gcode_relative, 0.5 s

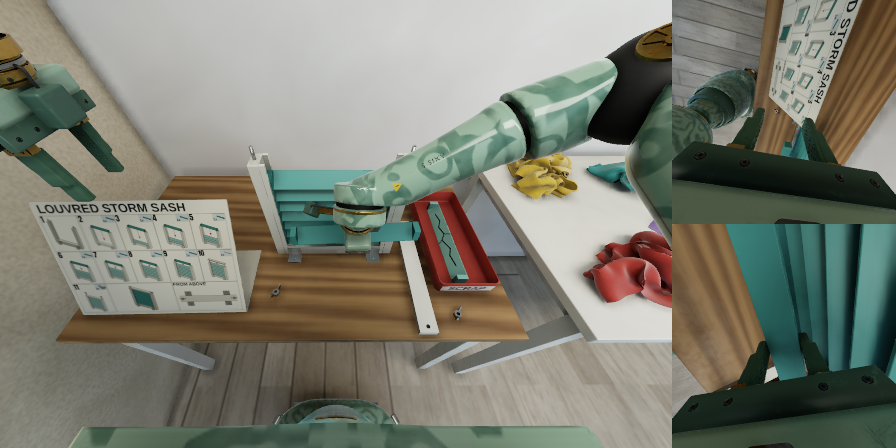R 487 -44 899, 43 -4 -90, 91 2 42, 42. L 415 335 1122, 0 0 -100, 100 0 0, 53. Base. Head 0 50. Camera 163 0 1321, 64 0 -77, 0 -100 0

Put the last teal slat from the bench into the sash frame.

T1 G91 G1 X3.5 Y29.1 Z118.8 A1.2 B0.0 C-0.2 S32.5
